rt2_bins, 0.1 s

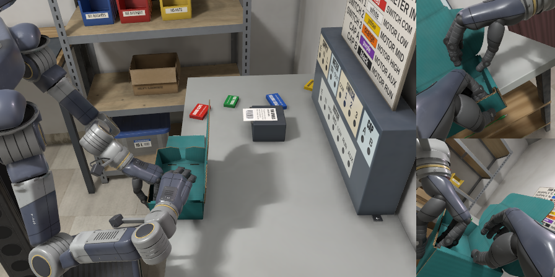R 422 -268 900, 33 63 -71, 33 62 71, 33, tips 21 22 125, 21 69 125, 4 69 125, -13 70 121, -27 72 109. L 358 -241 835, 9 -26 -96, -93 32 -17, 0, tips 17 -29 123, 21 -44 123, 4 -44 124, -13 -50 121, -28 -50 109. Base. Camera 341 -991 1614, 18 77 -61, 96 -26 -4

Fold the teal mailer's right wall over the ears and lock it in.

0 127 127 127 120 133 130 92 127 130 128 128 128 128 128 128 128 128 128 128 128 128 128 128 128 128 128 128 128 255 128 128 128 128 128 128 128 128 128 128 128 128 128 128 128 128 128 128
